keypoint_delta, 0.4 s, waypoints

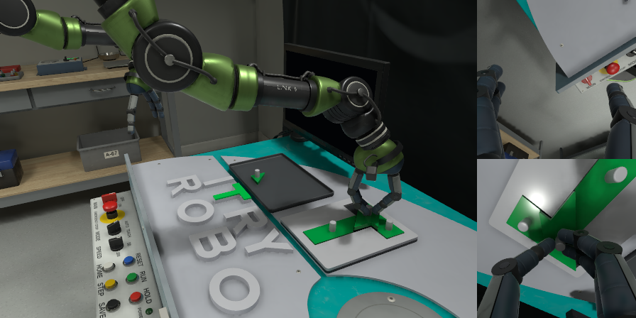R 260 416 629, 0 100 0, -92 0 40, 4, tips 0 -10 145, 12 10 146, -12 13 146. L -292 325 999, 0 100 0, -32 0 -95, 126, tips 0 75 145, 12 -74 147, -12 -74 147. Camera 459, -2 42 91, 100 5 0

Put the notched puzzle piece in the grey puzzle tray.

R471479532496500502504500498t500501500i500500500m500498499 L500500500
